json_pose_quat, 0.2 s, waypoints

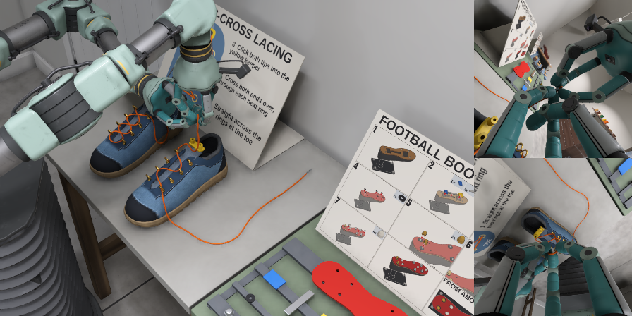R 583 34 239, 0 0 -100, -67 -74 0, 11, tips 0 -13 147, 11 7 146, -12 7 147. L 574 54 220, 59 -80 8, -6 6 100, 10, tips 0 -29 102, 4 -2 144, -6 -2 144. Base. Camera 543 -878 1000, 9 71 -70, 99 -13 0
{"right": {"position": [0.583, 0.034, 0.239], "rotation": [0.002, -0.934, 0.358, -0.002], "gripper": 0.011, "thumb": [0.000, -0.013, 0.147], "index": [0.011, 0.007, 0.146], "middle": [-0.012, 0.007, 0.147]}, "left": {"position": [0.574, 0.054, 0.220], "rotation": [0.698, 0.645, 0.204, 0.234], "gripper": 0.010, "thumb": [0.000, -0.029, 0.102], "index": [0.004, -0.002, 0.144], "middle": [-0.006, -0.002, 0.144]}, "base": [0.000, 0.000, 0.000]}

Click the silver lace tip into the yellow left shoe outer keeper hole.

{"right": {"position": [0.583, 0.034, 0.238], "rotation": [-0.002, -0.932, 0.363, 0.000], "index": [0.012, 0.007, 0.146], "middle": [-0.012, 0.006, 0.147]}, "left": {"position": [0.574, 0.055, 0.220], "gripper": 0.017, "index": [-0.010, -0.001, 0.136], "middle": [0.011, 0.000, 0.134]}, "base": [0.000, 0.000, -0.001]}
